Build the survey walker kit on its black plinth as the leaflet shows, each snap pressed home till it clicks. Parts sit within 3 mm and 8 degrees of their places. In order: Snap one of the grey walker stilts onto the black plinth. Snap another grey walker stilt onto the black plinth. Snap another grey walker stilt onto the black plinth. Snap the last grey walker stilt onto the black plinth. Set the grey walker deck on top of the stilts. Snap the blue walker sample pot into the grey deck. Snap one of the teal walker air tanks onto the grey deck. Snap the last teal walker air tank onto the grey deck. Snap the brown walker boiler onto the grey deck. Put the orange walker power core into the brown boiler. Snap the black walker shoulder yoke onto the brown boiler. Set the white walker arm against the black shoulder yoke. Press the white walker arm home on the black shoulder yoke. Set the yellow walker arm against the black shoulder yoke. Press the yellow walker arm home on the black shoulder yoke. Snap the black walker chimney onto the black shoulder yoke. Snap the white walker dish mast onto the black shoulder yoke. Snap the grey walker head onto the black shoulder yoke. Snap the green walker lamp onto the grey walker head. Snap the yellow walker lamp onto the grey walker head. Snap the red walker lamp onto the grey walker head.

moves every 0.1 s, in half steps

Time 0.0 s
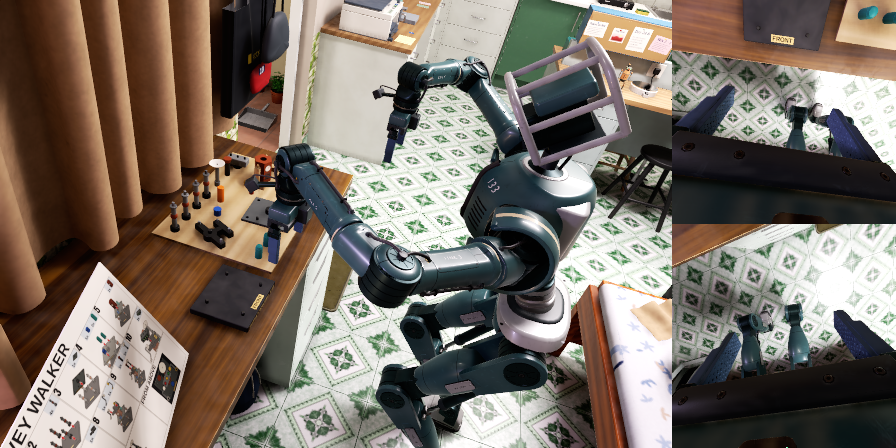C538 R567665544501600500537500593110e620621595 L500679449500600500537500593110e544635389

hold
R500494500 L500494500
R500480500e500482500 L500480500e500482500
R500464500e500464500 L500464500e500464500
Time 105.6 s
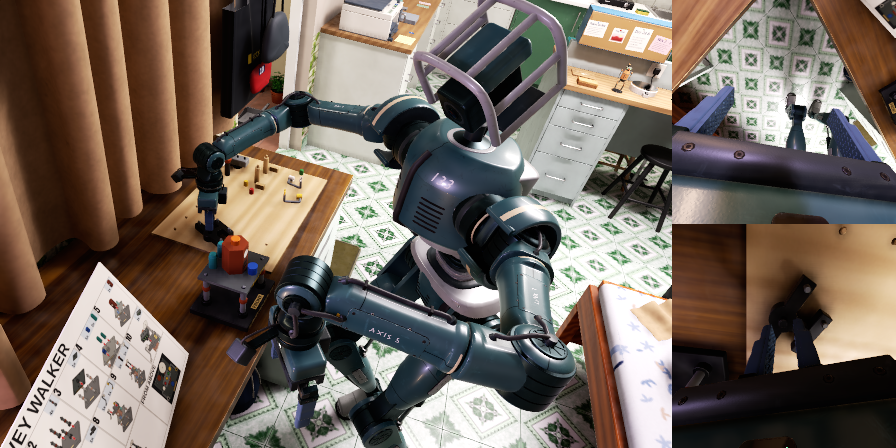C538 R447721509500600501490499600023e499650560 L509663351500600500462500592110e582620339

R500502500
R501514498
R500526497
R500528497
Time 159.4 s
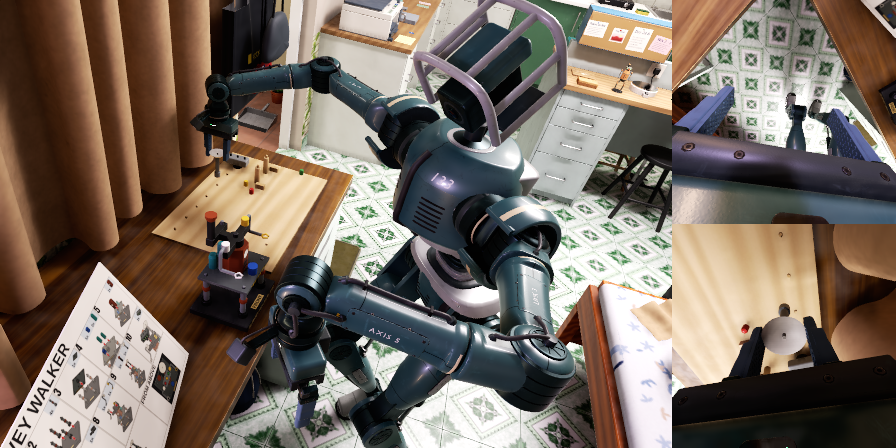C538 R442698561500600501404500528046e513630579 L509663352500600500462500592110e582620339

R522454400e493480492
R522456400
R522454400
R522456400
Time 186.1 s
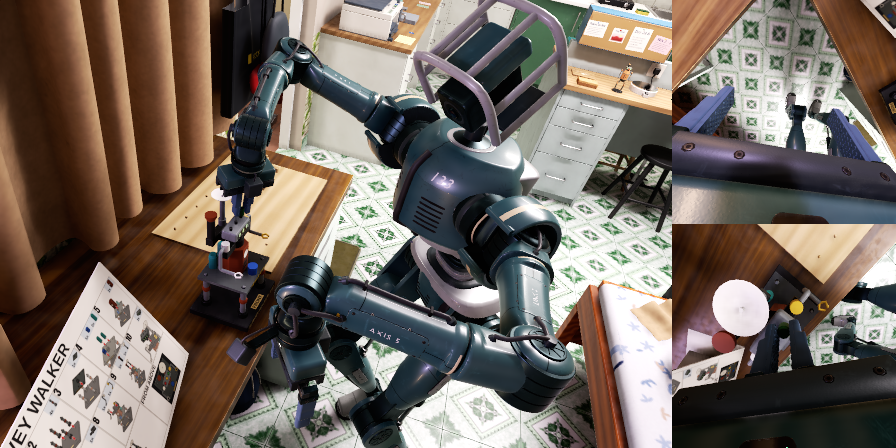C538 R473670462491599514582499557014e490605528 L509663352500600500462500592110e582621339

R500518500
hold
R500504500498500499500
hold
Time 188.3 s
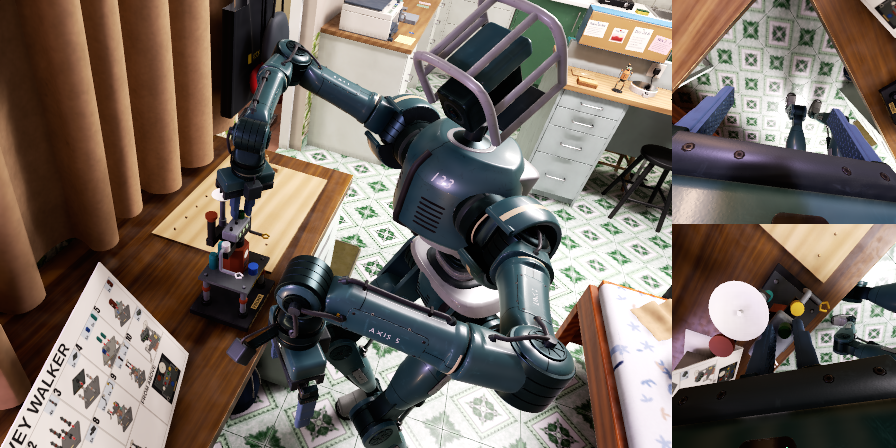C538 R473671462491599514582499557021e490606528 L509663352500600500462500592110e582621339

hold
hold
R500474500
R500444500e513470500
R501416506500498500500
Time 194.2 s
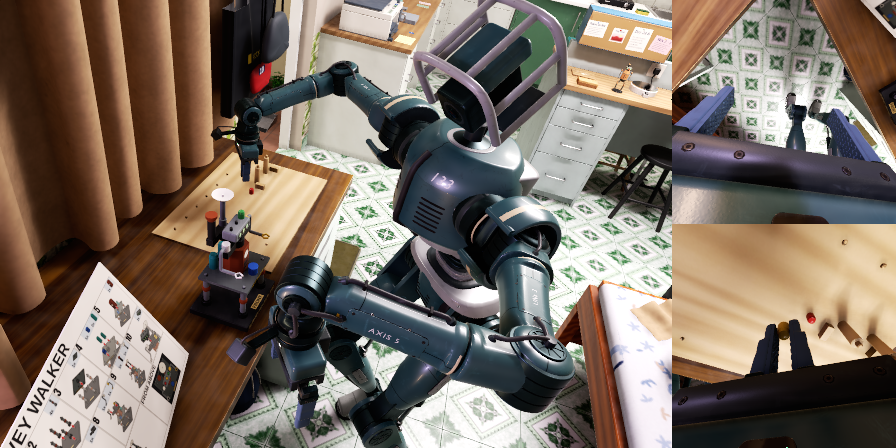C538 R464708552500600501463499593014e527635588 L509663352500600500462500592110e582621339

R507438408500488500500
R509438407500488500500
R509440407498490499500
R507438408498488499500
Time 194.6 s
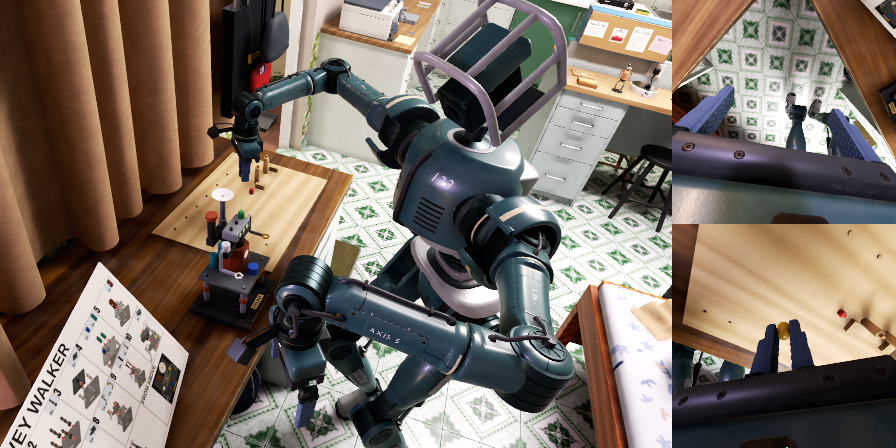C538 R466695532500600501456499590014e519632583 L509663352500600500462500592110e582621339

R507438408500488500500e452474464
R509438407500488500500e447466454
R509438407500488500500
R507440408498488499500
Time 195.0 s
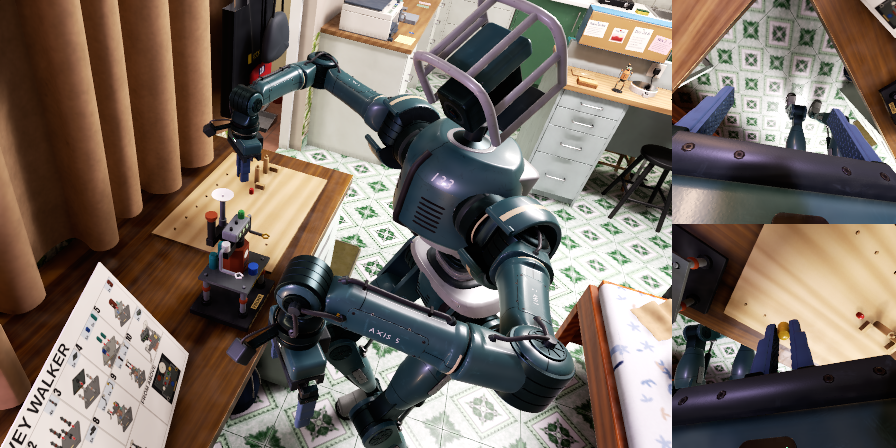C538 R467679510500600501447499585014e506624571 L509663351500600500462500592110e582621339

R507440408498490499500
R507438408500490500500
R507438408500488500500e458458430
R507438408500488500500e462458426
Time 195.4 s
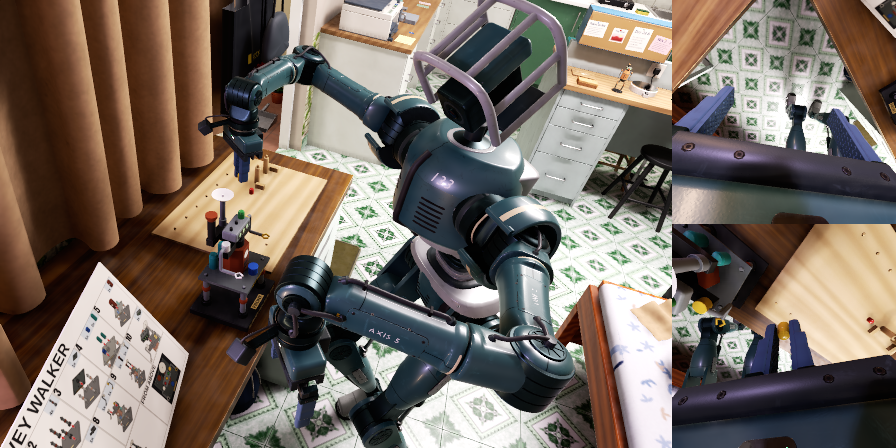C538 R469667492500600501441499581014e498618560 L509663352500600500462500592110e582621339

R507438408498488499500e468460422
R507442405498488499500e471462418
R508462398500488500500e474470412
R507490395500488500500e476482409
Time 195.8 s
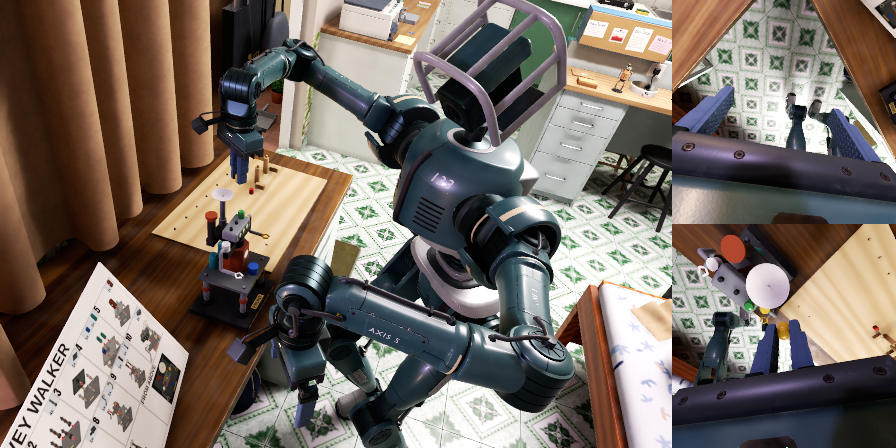C538 R470656471500600501434499575014e492610542 L509663352500600500462500592110e582621339

R507528408500488500500
R505556430499490502500
R503562464
R500552490
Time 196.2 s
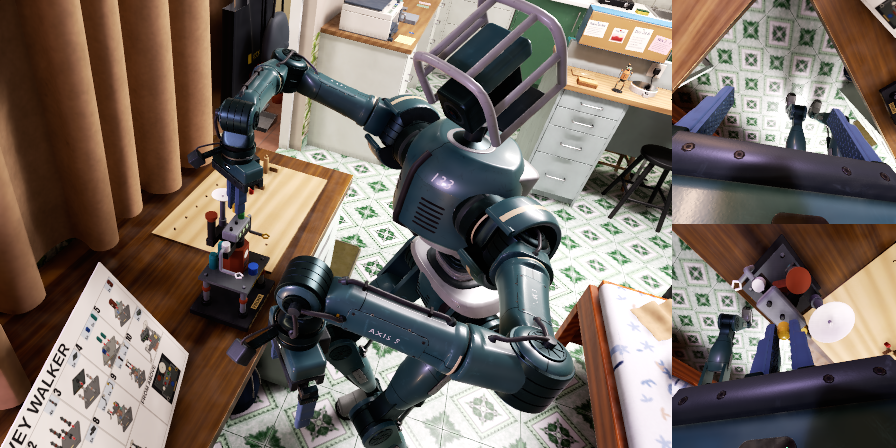C538 R471665456500600501429499570014e488613529 L509663351500600500462500592110e582621339

R500528500
hold
R500500500
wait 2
R502502501498500499500
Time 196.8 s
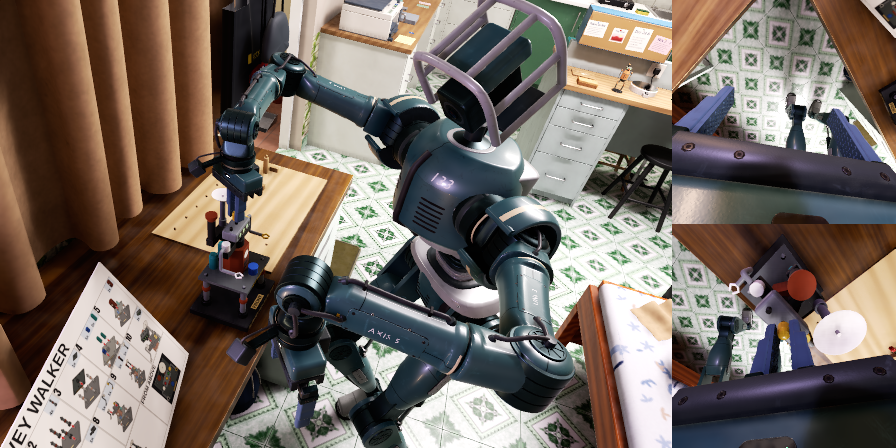C538 R471669456500600501429499571014e487614529 L509663352500600500462500592110e582621339

R502504501
R502506501
R500508500
R500514500
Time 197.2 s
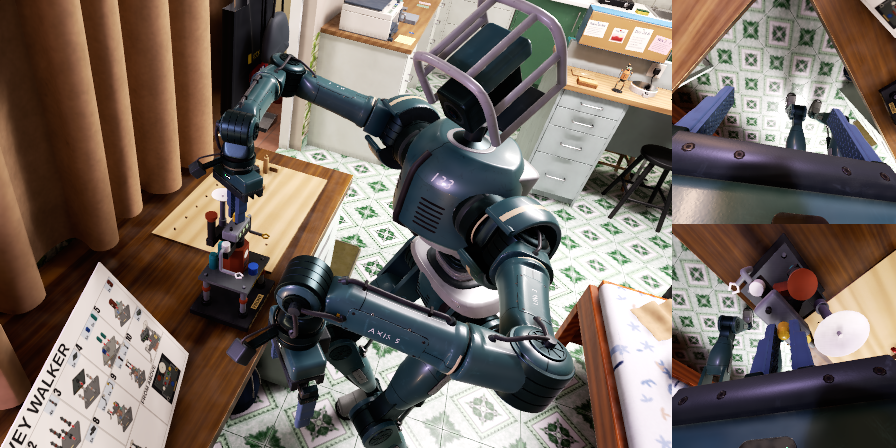C538 R472670456500600500429500571014e487615530 L509663352500600500462500592110e582621339

R500518500
R500514500
R500504500
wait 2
R500512500
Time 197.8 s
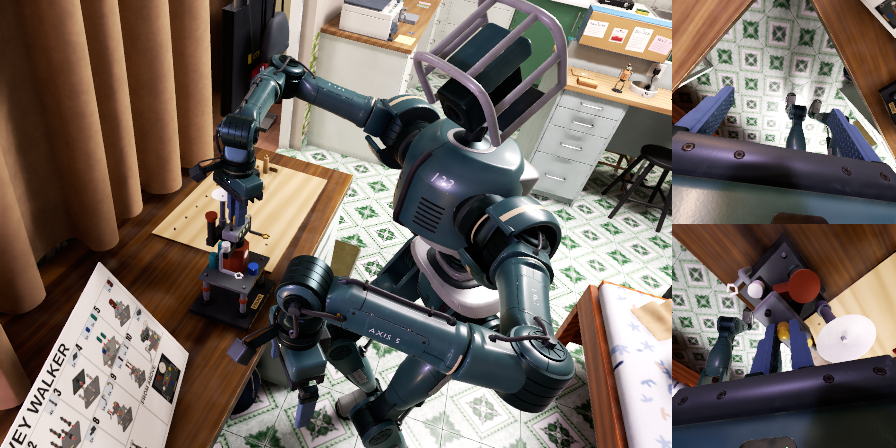C538 R472672456500600500429500571014e487616530 L509663352500600500462500592110e582621339

R500520500
R500524500
R500524500
R499516502
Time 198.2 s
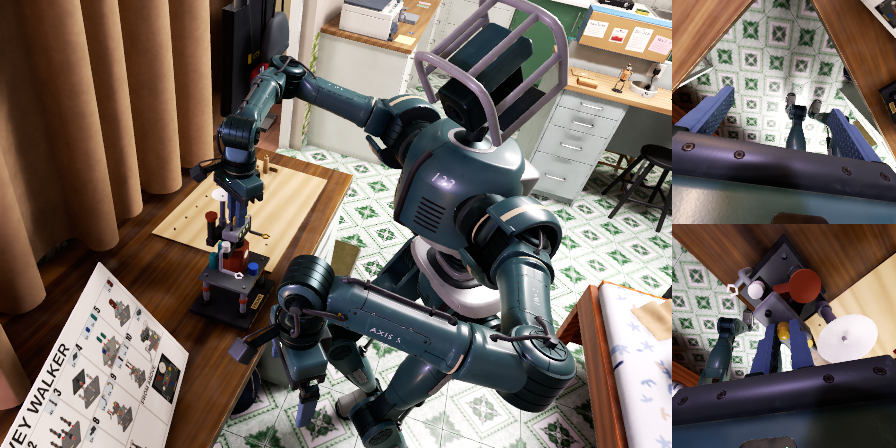C538 R472672456499600500429500571014e487616530 L509663352499600500462500592110e582621339

R499508502e501494498
R500500500
R500492500
R500490500
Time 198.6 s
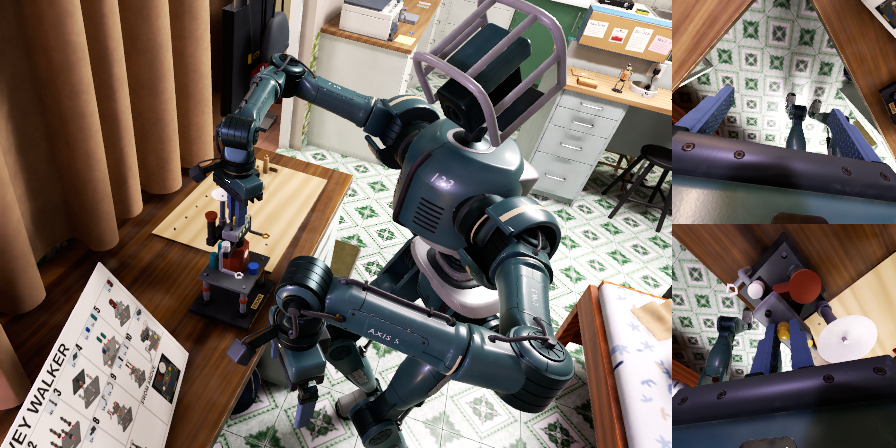C538 R472672456500600500429500571014e487615529 L509663351500600500462500592110e582621339

hold
hold
hold
R500502500
R500506500500500500510
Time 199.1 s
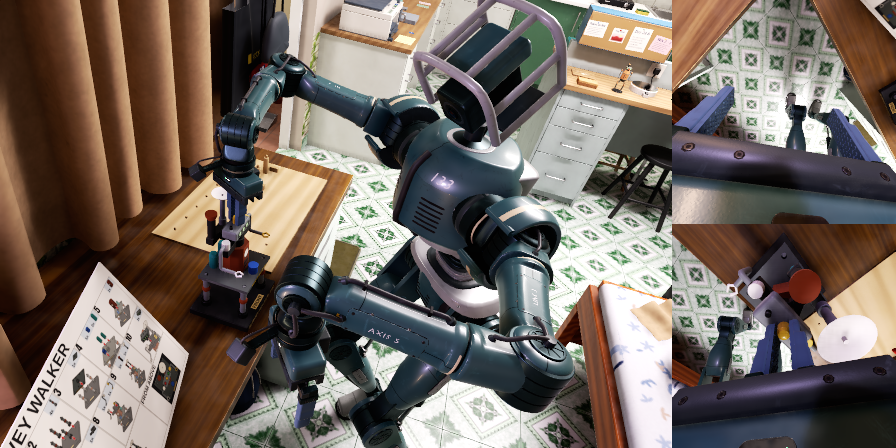C538 R472672456500600500429500571014e487615529 L509663352500600500462500592110e582621339

R500506500500500500507
hold
hold
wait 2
R502476501
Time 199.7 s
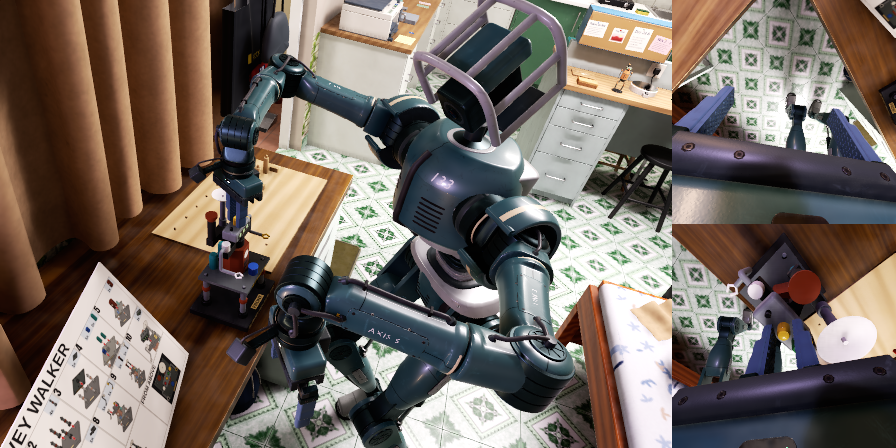C538 R472672456500600500429500571021e487615529 L509663352500600500462500592110e582621339

R500448503
R499426514
R499424533500500500506
R498452566
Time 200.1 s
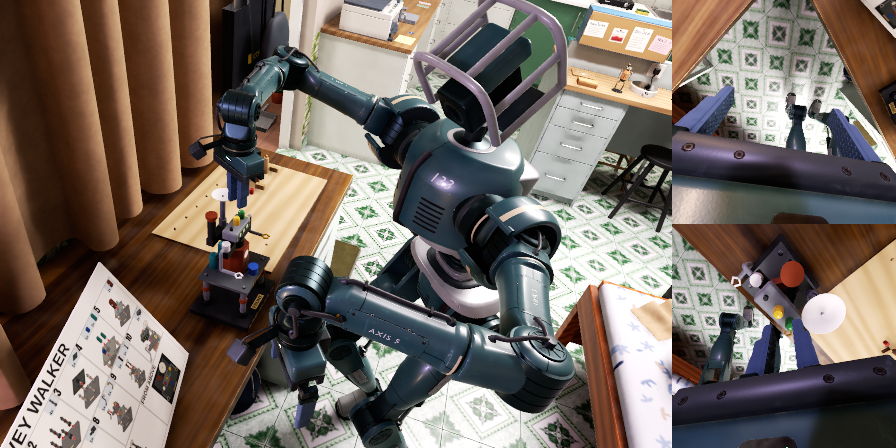C538 R472658460500600500429500571022e489610532 L509663351500600500462500592110e582621339

R498488591e522500582
R496522600e525514590
R496540594
R497554590
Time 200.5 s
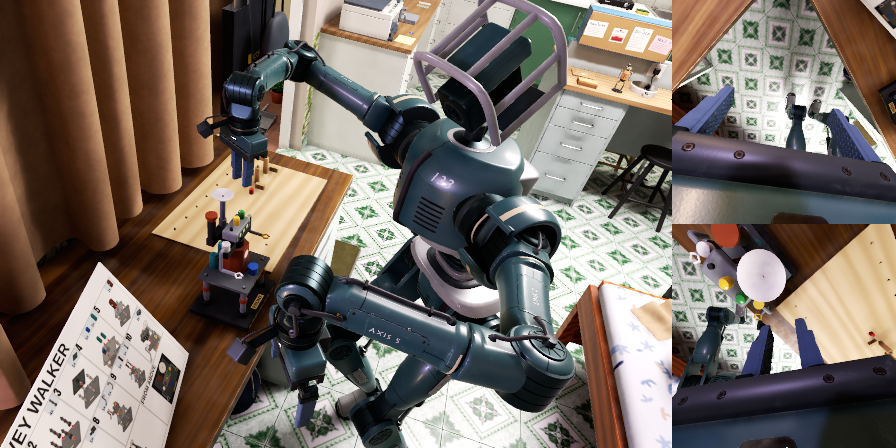C538 R471661480500600500429501571027e494613551 L509663352500600500462500592110e582621339

R497558587
R496560584
R496562584502500501500
R497562587
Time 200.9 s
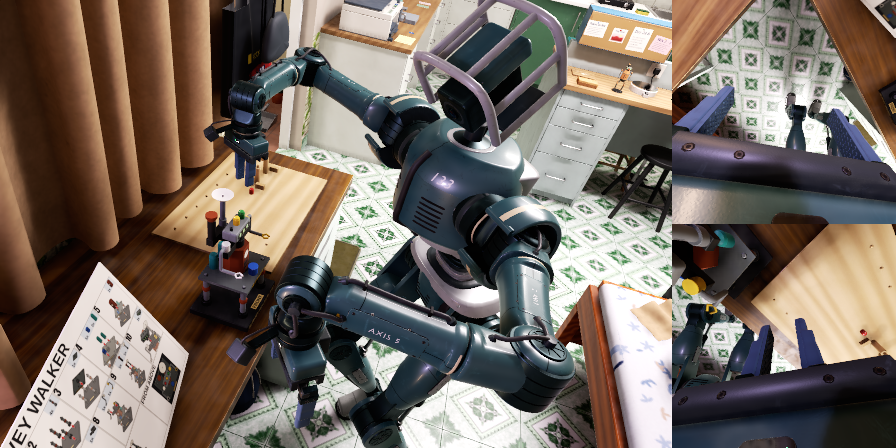C538 R470674498500600500429500571027e502622566 L509663352500600500462500592110e582621339

R497562587
R498562586
R496560584
R496560584
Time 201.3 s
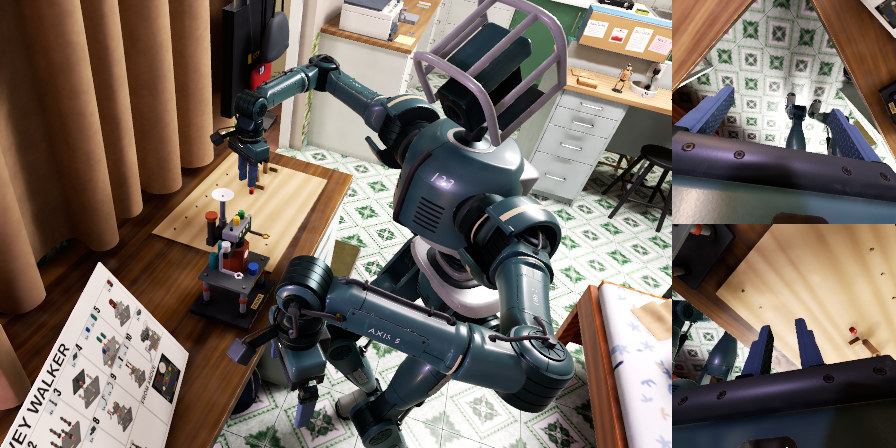C538 R470687517500600500429500570027e513630579 L509663352500600500462500592110e582621339

R496560584
R495562586
R495560586
R496560584
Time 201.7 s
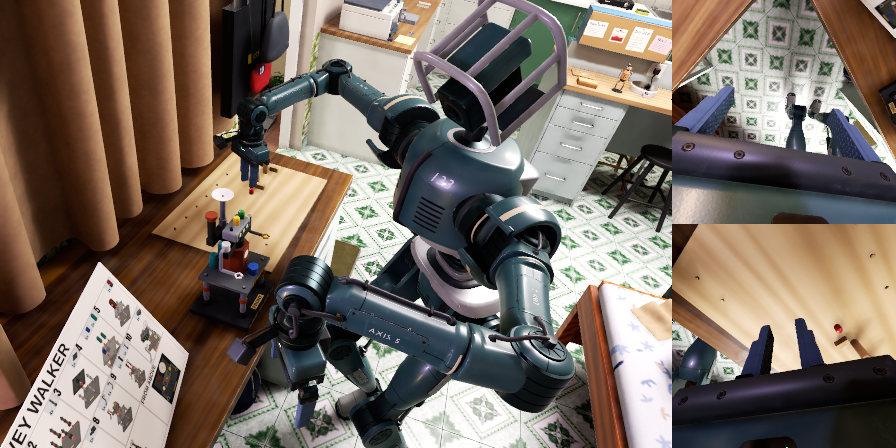C538 R469700536500600500429500570027e523634586 L509663352500600500462500592110e582621339

R498562586
R496562584
R496560584
R497556580
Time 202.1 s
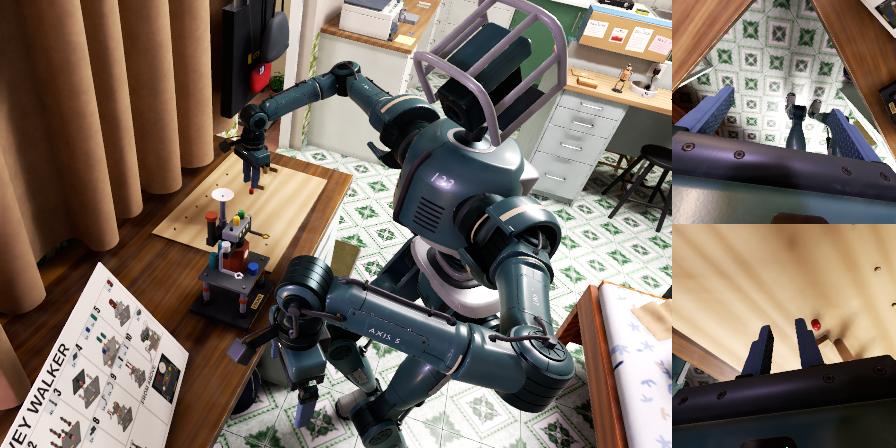C538 R469714554501600500429500570027e530635589 L509663352500600500462500592110e582621339

R498552573
R499542556501498498500
R499528540
R498514522502500501500
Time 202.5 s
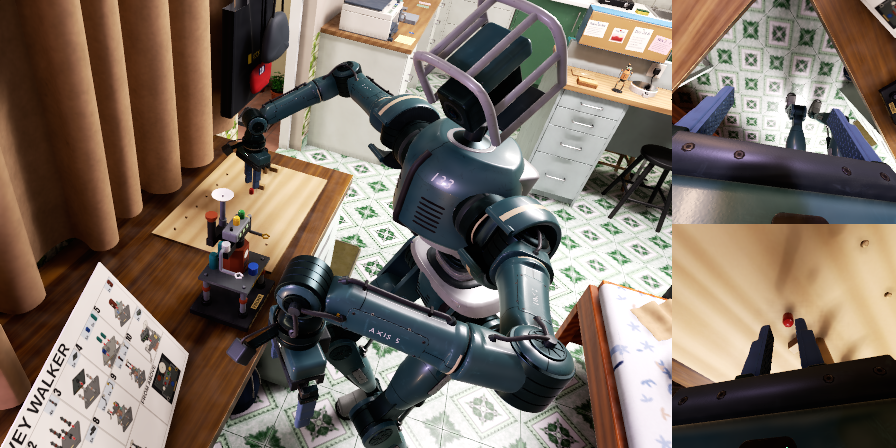C538 R468723567501600501428501570027e531635590 L509663352500600500462500592110e582621339

hold
hold
hold
R500518497
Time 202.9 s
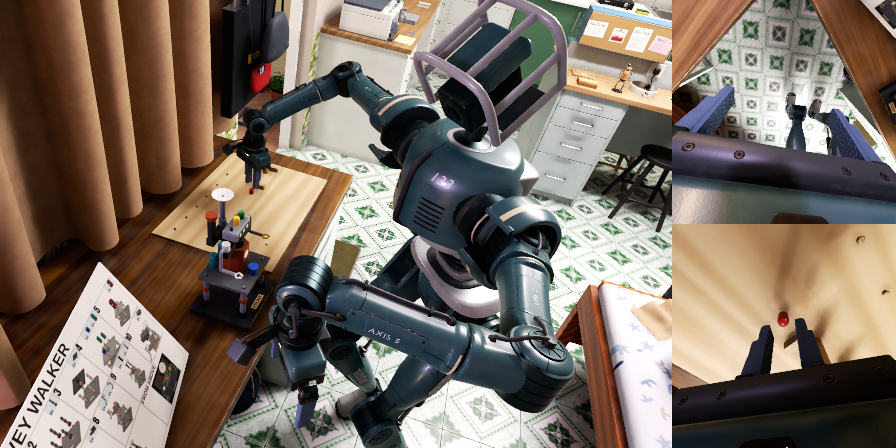C538 R468724568500600501428500570027e531635590 L509663352500600500462500592110e582621339

R500534497498500499500
R500536497
R498526499
R500514500
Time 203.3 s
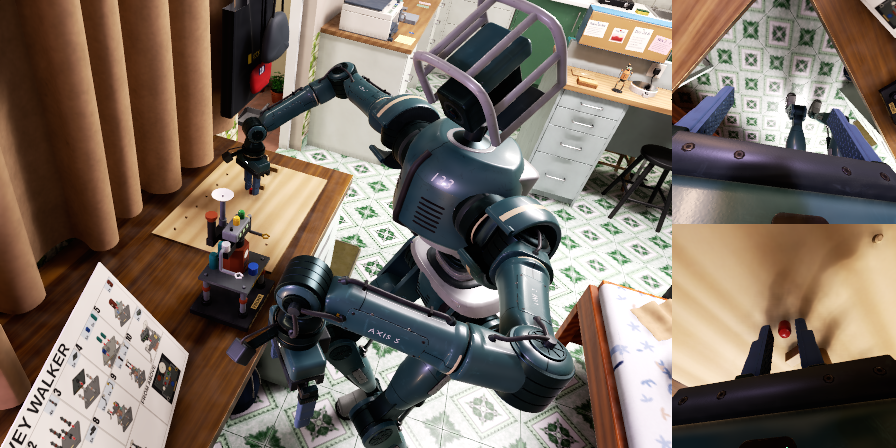C538 R468731567501600500428501570027e528636588 L509663352500600500462500592110e582621339

hold
hold
R500500500500500500473
hold
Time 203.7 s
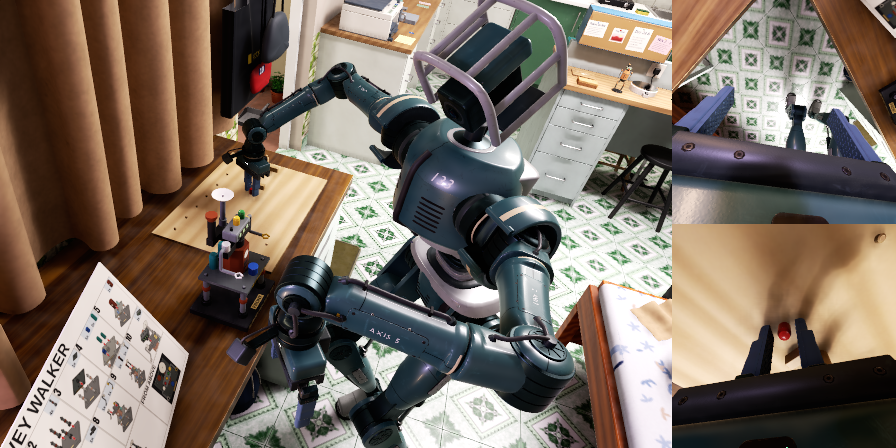C538 R468731568501600500428500570025e528636588 L509663352500600500462500592110e582621339

hold
hold
hold
hold
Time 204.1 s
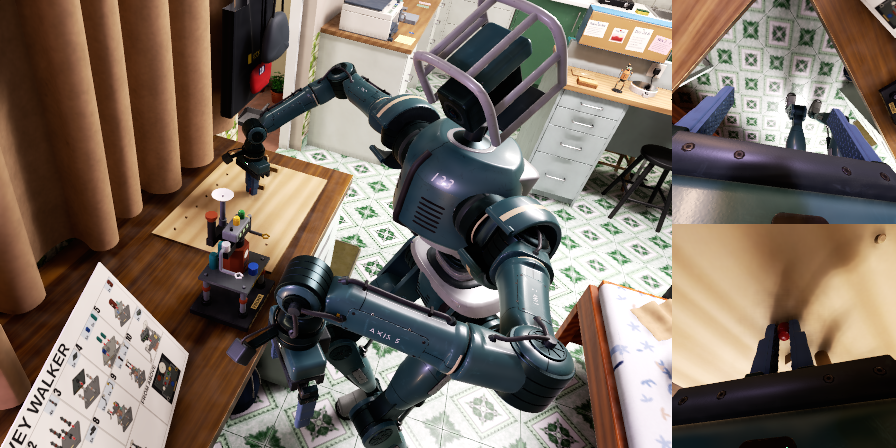C538 R468731568501600500428500570014e528636588 L509663352500600500462500592110e582621339

R500478487
R500454472
R501440447
R501436426
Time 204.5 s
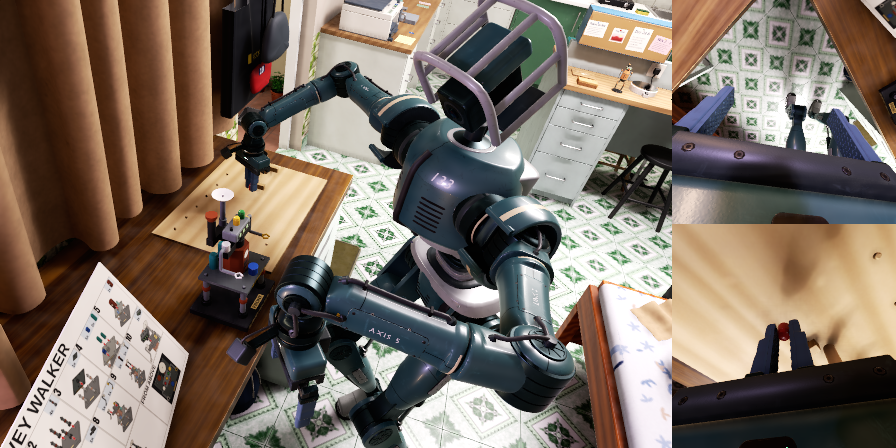C538 R468721559501600500428500570014e529636589 L509663352500600500462500592110e582621339

R501434416
R501432413
R501432413
R502434414
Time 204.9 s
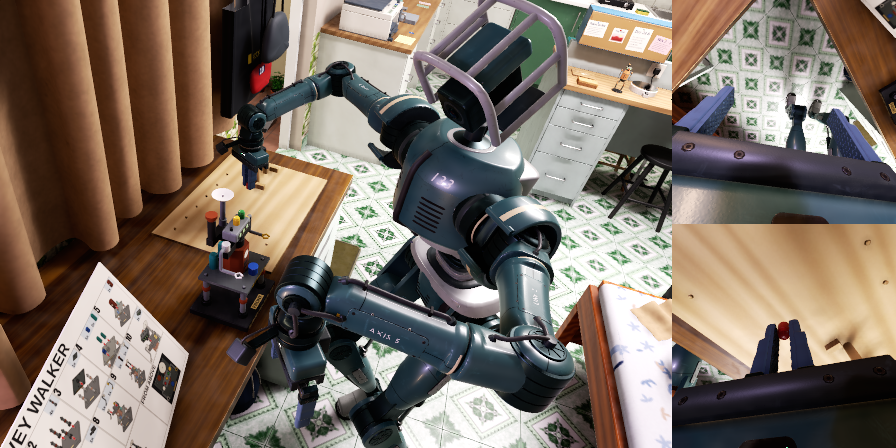C538 R468706540501600500429500570014e525635587 L509663352500600500462500592110e582621339

R502434414
R502434414
R502434414e452482467 Le500500500
R501434416
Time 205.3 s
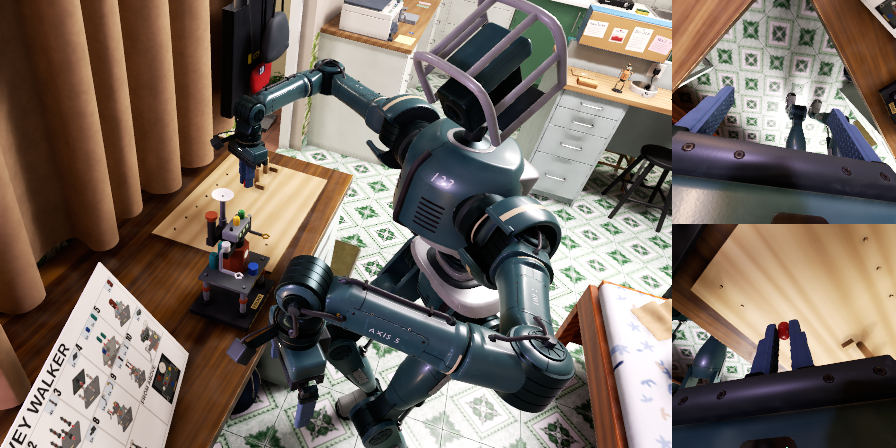C538 R469692522501600500429500570014e516633581 L509663352500600500462500592110e582621339

R501432413
R502434414
R502432414
R501432416
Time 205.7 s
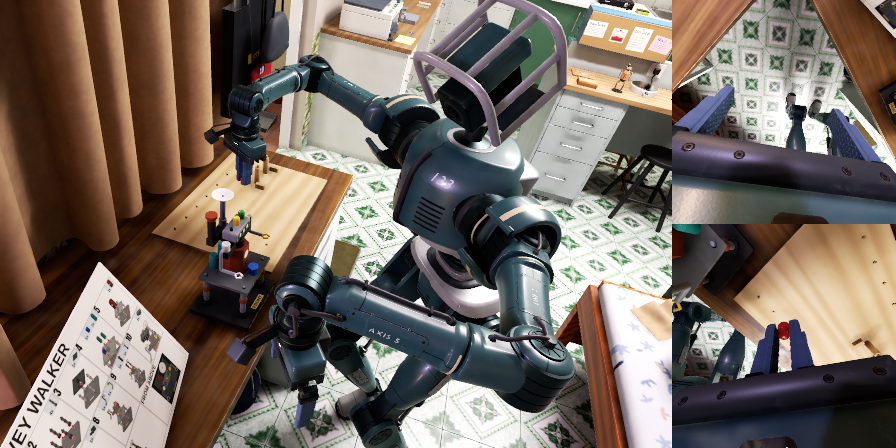C538 R469677503501600500429500570014e505628571 L509663352500600500462500592110e582621339

R501432413e453464437
R502434414e457460432
R502434414e463460429
R501436413
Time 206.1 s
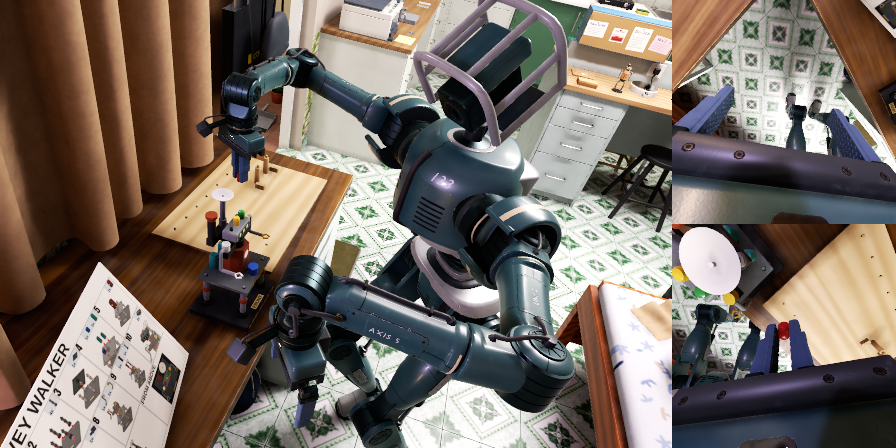C538 R469662484501600501429500570014e495620556 L509663352500600500462500592110e582621339

R500448408
R501462400
R503482394
R503502394
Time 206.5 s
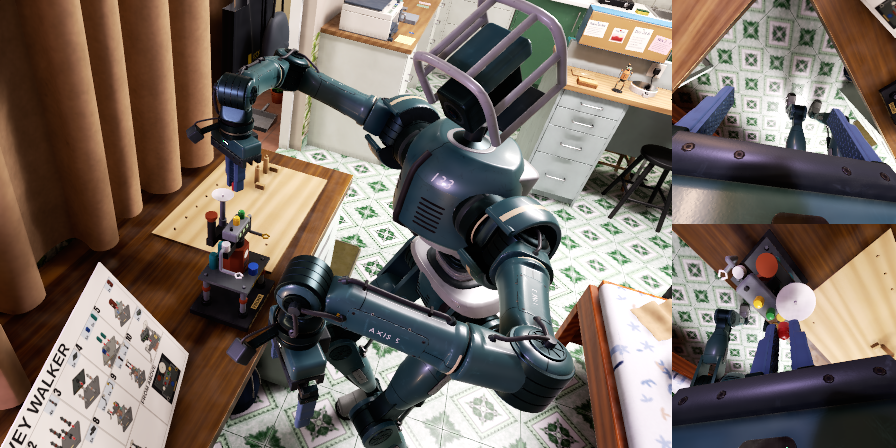C538 R469656463501600501429500570014e489614536 L509663352500600500462500592110e582621339

R501532413e486502425
R499556435
R500562462
R501552483
